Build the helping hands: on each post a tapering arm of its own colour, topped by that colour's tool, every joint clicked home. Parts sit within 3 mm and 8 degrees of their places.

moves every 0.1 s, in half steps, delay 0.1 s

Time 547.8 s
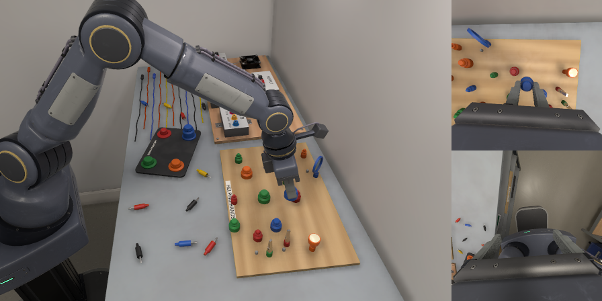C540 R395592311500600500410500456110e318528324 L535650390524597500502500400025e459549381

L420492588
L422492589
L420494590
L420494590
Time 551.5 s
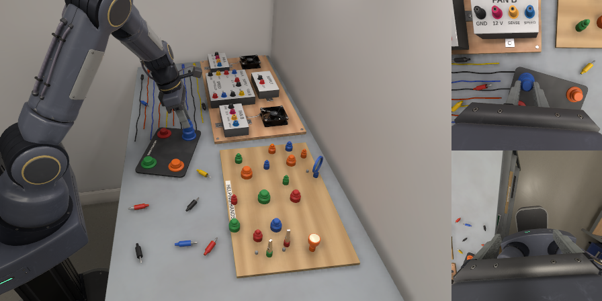C540 R395591311500600500410500456110e318528324 L469655466525597500502500400025e446544409

L500530500
hold
L500522500
L500512500
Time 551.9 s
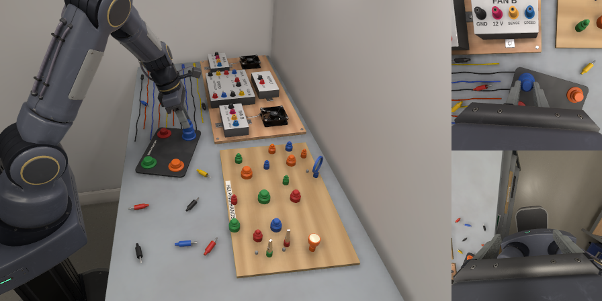C540 R394592311500600500410500456110e318528324 L469655466526597501502500400025e446545410

L500502500
L500494500
L500492500
hold
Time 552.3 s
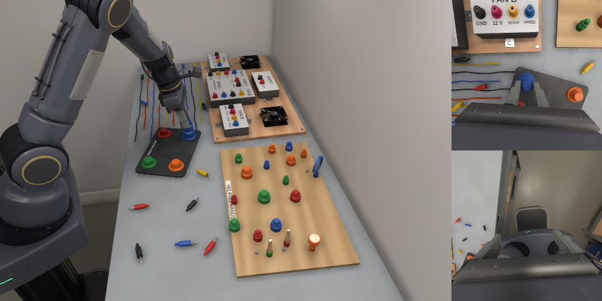C540 R395592311500600500410500456110e318528324 L469655466524597500502500400025e446545409

hold
L500492500501500498515
hold
hold
hold
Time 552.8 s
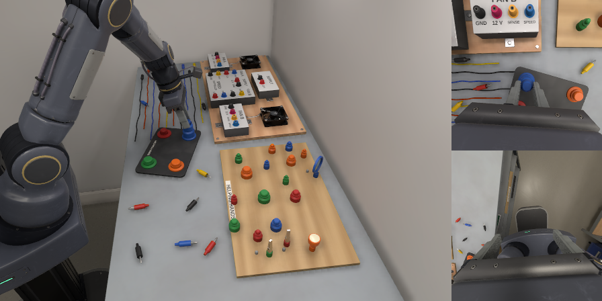C540 R395591312500600500410500456110e318528324 L469655466524597500502500400025e446544409

hold
hold
L499496498
L502478492
L510458480
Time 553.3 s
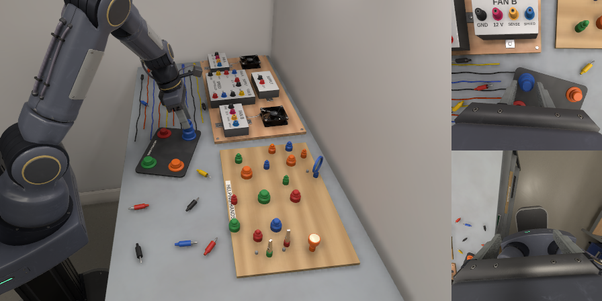C540 R395591311500600500410500456110e318528324 L469654466524597501502500400040e445544409

L527454453499500502500
L544462429
L555478413499500504500
L558490408
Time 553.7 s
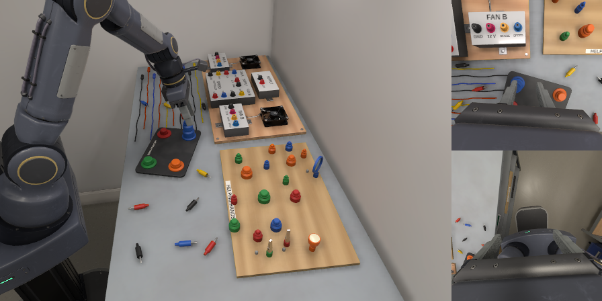C540 R395591311500600500410500456110e318528324 L475646457523597500502500400040e439538401

L561500405499500502500
L560504407499500502500
L559506404499500504500
L559506404
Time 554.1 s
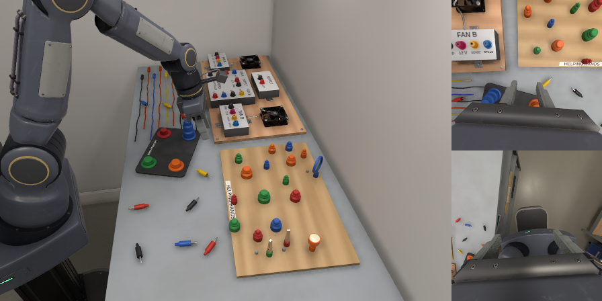C540 R395592311500600500410500456110e318528324 L487645439521598500502500400040e435535397

L561506405499500502500
L559506404499500502500
L560506407499500502500
L560506407499500502500
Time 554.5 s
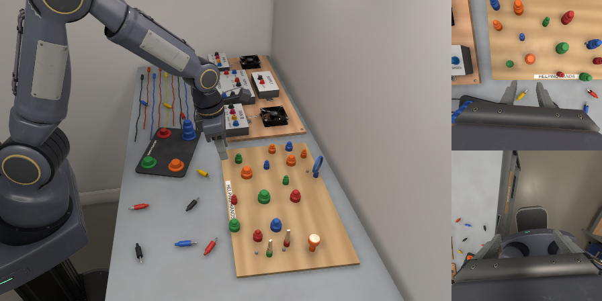C540 R395592311500600500410500456110e318528324 L500647419519598500501500400040e437535395

L559508406499498502500
L559508406499498502500
L558508408499500504500
L558510410
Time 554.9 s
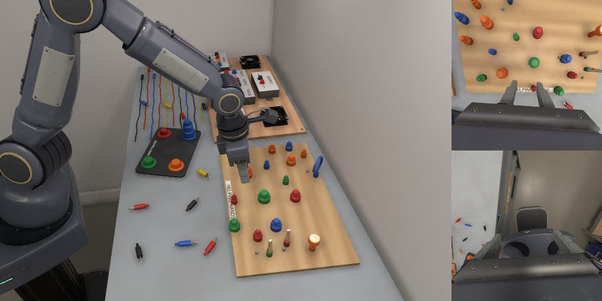C540 R395592311500600500410500456110e318528324 L513649399517599500502500400040e444539391

L556516409499500502500
L552522415499500502500
L541528434499500502500
L526532457
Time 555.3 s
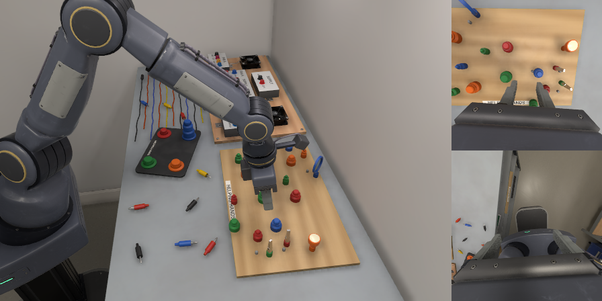C540 R395592311500600500410500456110e318528324 L525652381515599500502500400040e454545383

L511520482
L502506494
hold
L498498501
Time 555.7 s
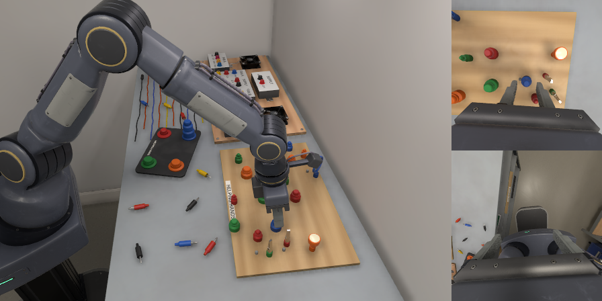C540 R395592311500600500410500456110e318528324 L529657375514599500502500400040e459549379

L498500501
L498510501
L496522501
L496530501
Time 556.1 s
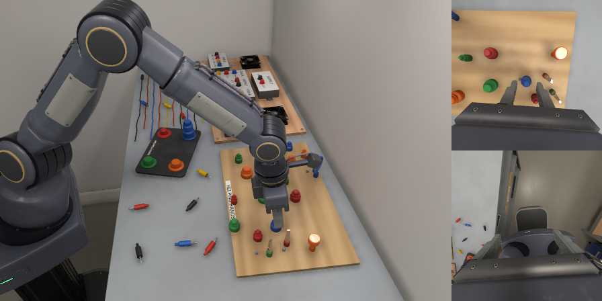C540 R395592311500600500410500456110e318528324 L528658375514599500502500400040e459550379

L496528501
L498516501
hold
hold
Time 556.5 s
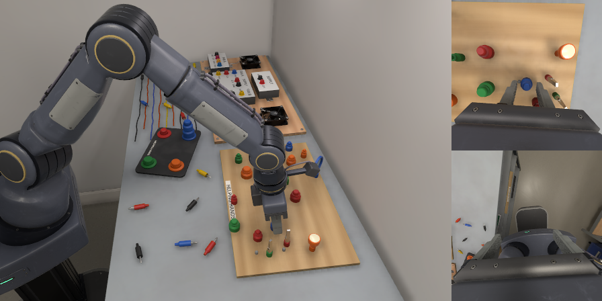C540 R395592311500600500410500456110e318528324 L528664375514599500502500400040e462552378

hold
hold
hold
L498496501
hold
hold
hold
L498498501500500500460
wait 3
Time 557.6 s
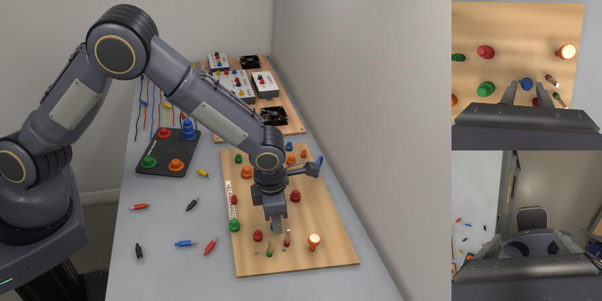C540 R395592311500600500410500456110e318528324 L528663375514599500502500400040e462552378

hold
hold
hold
hold
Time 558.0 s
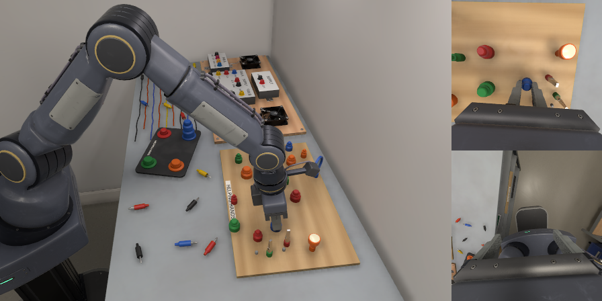C540 R395592311500600500410500456110e318528324 L528663375514599500502500400020e462552378

L492484508
L485456519
L472438544
L455438569
L441456588
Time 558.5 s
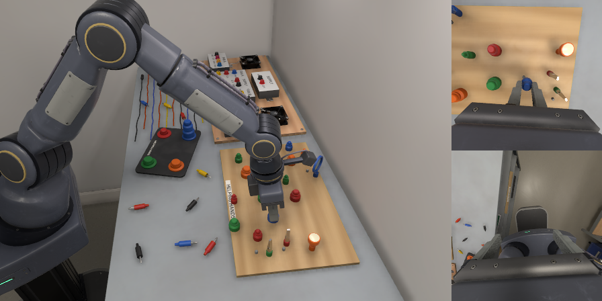C540 R395592311500600500410500456110e318528324 L526656379515599500502500400020e457547381

L435468594
L434478598
L433482602
L433484604
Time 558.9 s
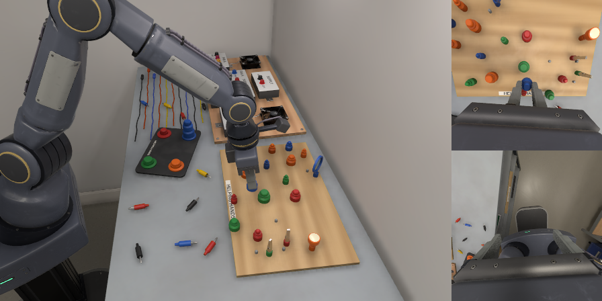C540 R395592311500600500410500456110e318528324 L513649397515599500502500400020e446540390

L434486600
L434486600
L434486600
L431486602
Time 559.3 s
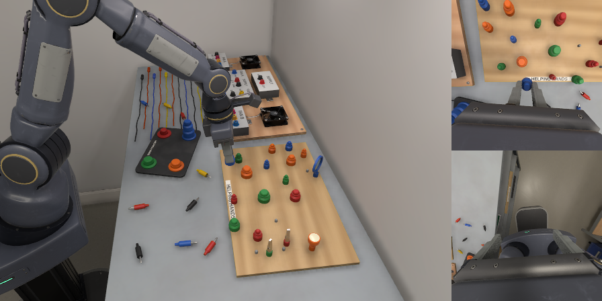C540 R395592311500600500410500456110e318528324 L500647418514599500502500400020e438536395

L434486598
L433486602
L434486600
L434488600
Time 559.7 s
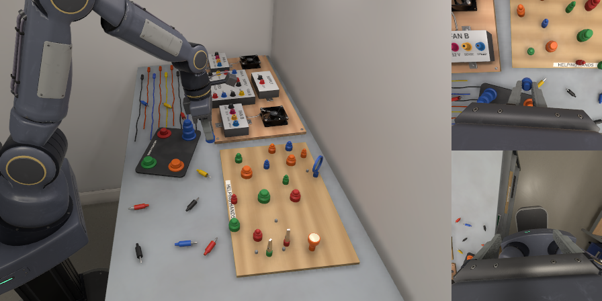C540 R395592311500600500410500456110e318528324 L487644439514599500502500400020e436535397

L431490602
L440496593
L448504577
L463508552
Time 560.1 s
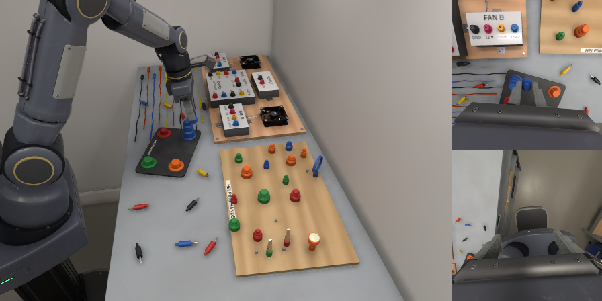C540 R395592311500600500410500456110e318528324 L473642460514599500502499400020e440538401

L481504526
hold
hold
hold
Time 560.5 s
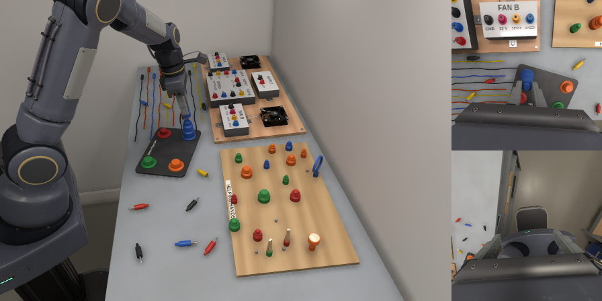C540 R395591311500600500410500456110e318528324 L469643467514599500502500400020e443541404

L498500499
L498506499
L496516499
L499520498
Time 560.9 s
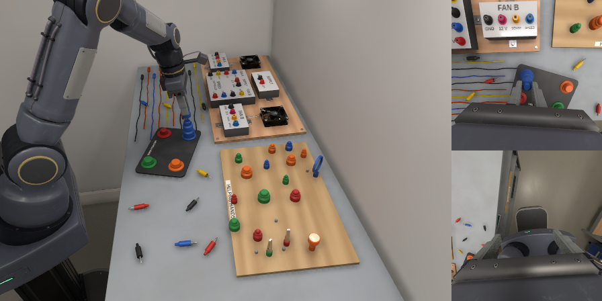C540 R395591311500600500410500456110e318528324 L469644467514599500502500400020e443541405

L498516499
L498512499
L496510499
L498512499
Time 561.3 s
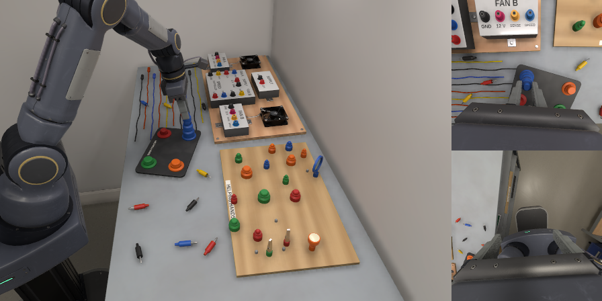C540 R395592311500600500410500456110e318528324 L469648466514599500502500400020e445542406

L498516499
L498520499
L498524499
L498528499
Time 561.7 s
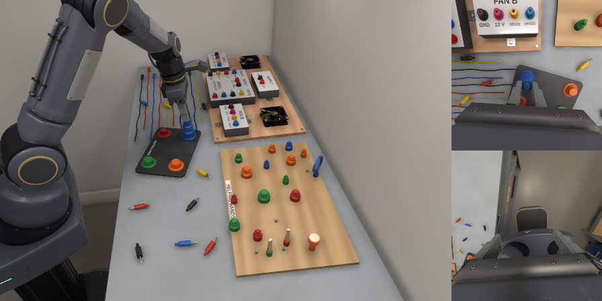C540 R395591311500600500410500456110e318528324 L469649466515599500502500400020e446543406

L498532499499500502500
L498528499
L498516501
L498508501
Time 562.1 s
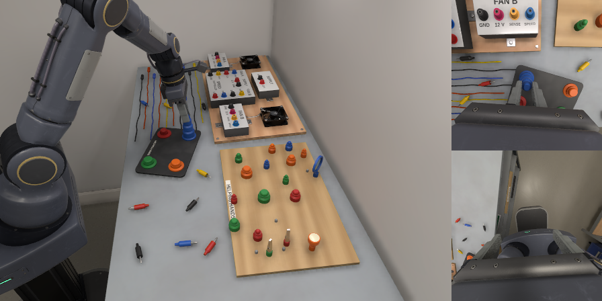C540 R395592311500600500410500456110e318528324 L469650466516599501502500400020e446543407

L498498501
L498492501
hold
hold
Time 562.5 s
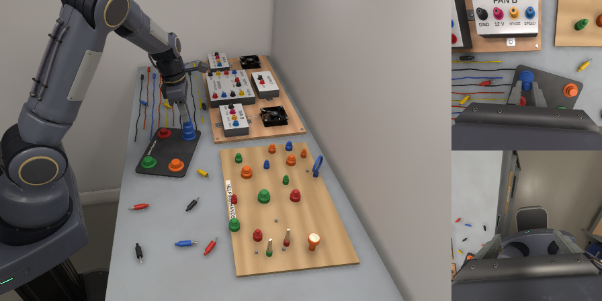C540 R395592311500600500410500456110e318528324 L469650466514599500502500400020e445543406

hold
hold
L498492501500500500514
hold
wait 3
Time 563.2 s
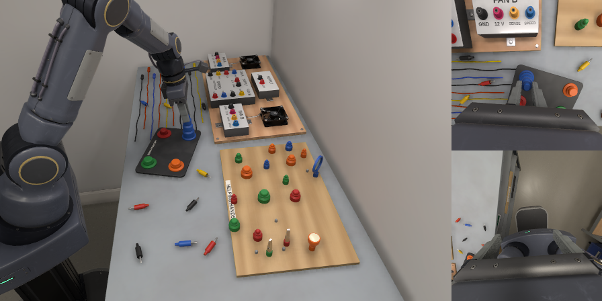C540 R395591311500600500410500456110e318528324 L469650466514599500502500400020e445543406

hold
L507492496500500500500
L523478492500498500500
L549474486500492500500
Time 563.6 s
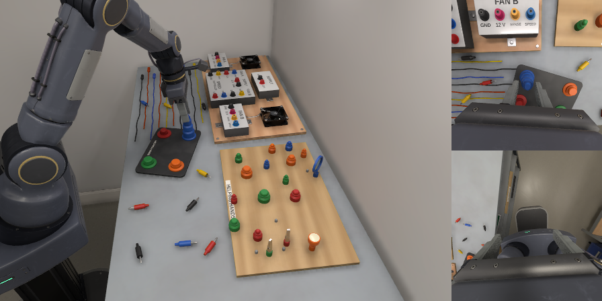C540 R395592311500600500410500456110e318528324 L469648466514599500502500400034e445543406

L578484480500484500500
L602498474500480500500
L610508470500478500500e534522497
L612514470500478500500
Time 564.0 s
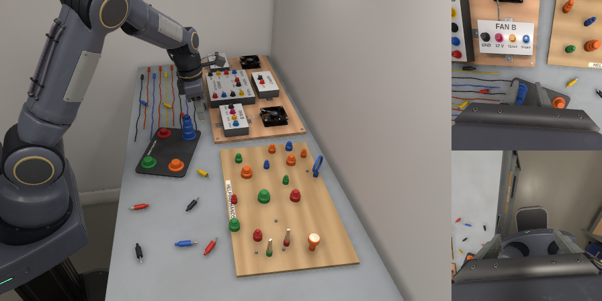C540 R395592311500600500410500456110e318528324 L484645463514599502511500401034e447543403

L607514473501478498500
L609516472501480498500
L609514472498480499500
L609514472498478499500
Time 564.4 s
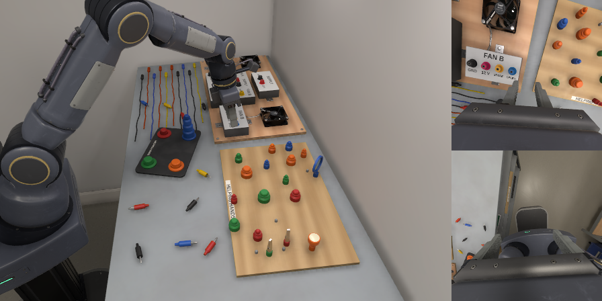C540 R395592311500600500410500456110e318528324 L507648457513599504526501404034e457550402

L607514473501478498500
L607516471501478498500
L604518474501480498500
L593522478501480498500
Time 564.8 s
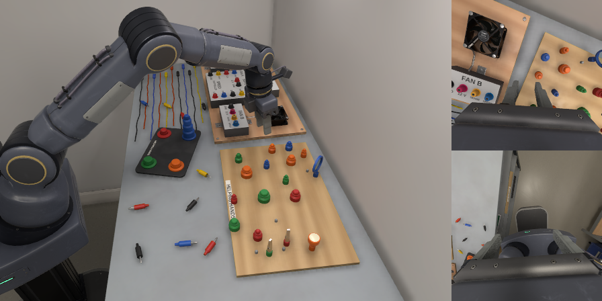C540 R395592311500600500410500456110e318528324 L530652451512599506541500409034e468563400

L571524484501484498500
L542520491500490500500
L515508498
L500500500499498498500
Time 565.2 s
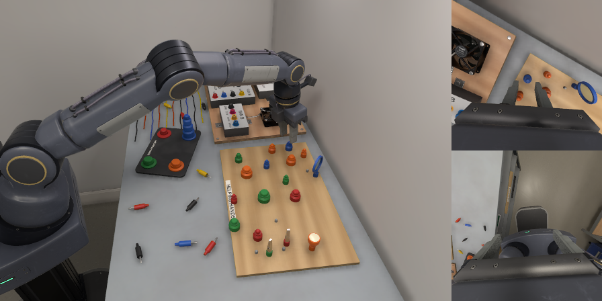C540 R395592311500600500410500456110e318528324 L546657447511599507551501414034e476577400

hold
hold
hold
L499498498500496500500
